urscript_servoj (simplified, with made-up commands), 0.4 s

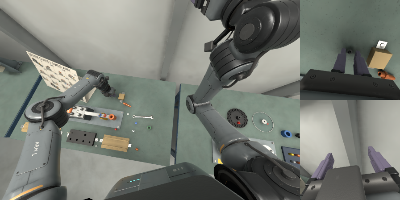R joints 44 5 -5 135 7 -98 -1, 538 -240 669, 99 0 -14, 0 -100 0, 94. L joints 73 21 -110 51 -60 3 -76, 575 236 27, 0 0 -100, -35 -94 0, 24. Torso joints 578. Base. Camera 211 -11 822, 30 -7 -95, -21 -98 0
right: servoj([0.7709, 0.0879, -0.0831, 2.3648, 0.1301, -1.7038, -0.0103])
right: rq_move(0)
left: servoj([1.2712, 0.3623, -1.9161, 0.8946, -1.0467, 0.0518, -1.3317])
left: rq_move(191)
set_torso([0.578])
set_base([0.000, 0.000, 0.0000])

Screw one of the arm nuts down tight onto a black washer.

left: servoj([1.2454, 0.3281, -1.9288, 0.8262, -1.0232, 0.0683, -1.3527])
set_base([0.000, 0.000, -0.0002])
